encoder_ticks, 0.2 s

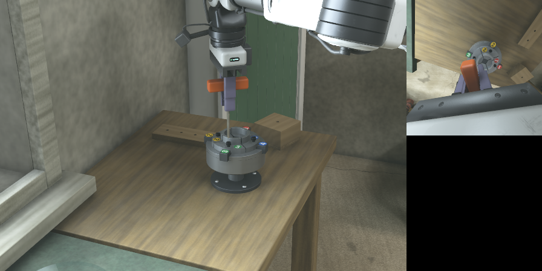R joints -53 108 86 123 73 83 -80, 629 -73 199, 0 0 -100, 18 -98 0, 19. Torso joints 663. Base. Camera 695 1112 687, -1 -90 -43, -100 3 -3
1443,3274,3031,3452,2881,2994,1137,19,663,0,0,2048

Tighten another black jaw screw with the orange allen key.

1442,3285,3045,3455,2878,2975,802,0,662,0,0,2048
